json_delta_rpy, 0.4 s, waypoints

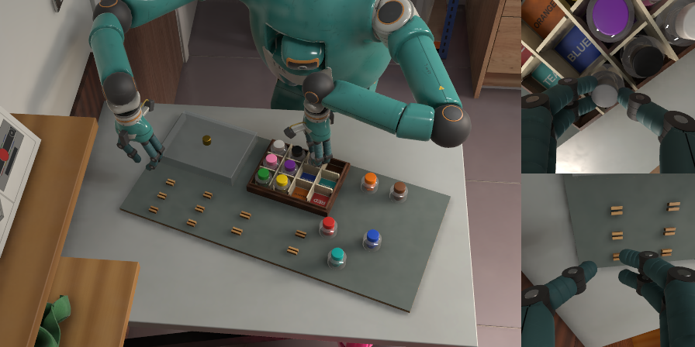R 596 -179 145, -1 8 -100, -5 100 8, 21, tips 0 -20 145, 12 19 146, -12 18 146. L 346 151 65, 0 0 -100, -66 -75 0, 18, tips 0 17 145, 12 -18 146, -12 -19 146. Base. Camera 1479 630 1577, -53 -30 -79, -45 89 -3

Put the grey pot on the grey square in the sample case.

{"right": {"position": {"x": 0.2, "y": -0.1, "z": 0.1}, "thumb": {"thumb_x": 0.0, "thumb_y": -0.8, "thumb_z": -0.1}, "index": {"index_x": 0.0, "index_y": 0.3, "index_z": 0.0}, "middle": {"middle_x": 0.0, "middle_y": 1.1, "middle_z": 0.0}}, "left": {"position": {"x": 0.0, "y": -0.6, "z": -1.8}, "rotation": {"roll": 0.0, "pitch": -0.1, "yaw": 0.0}, "grip": 0.03, "thumb": {"thumb_x": 0.0, "thumb_y": -6.6, "thumb_z": -2.8}, "index": {"index_x": 0.0, "index_y": 6.4, "index_z": -2.2}, "middle": {"middle_x": 0.0, "middle_y": 6.6, "middle_z": -2.3}}, "base": {"forward": -0.1, "left": -0.2, "turn_left": 0.0}}
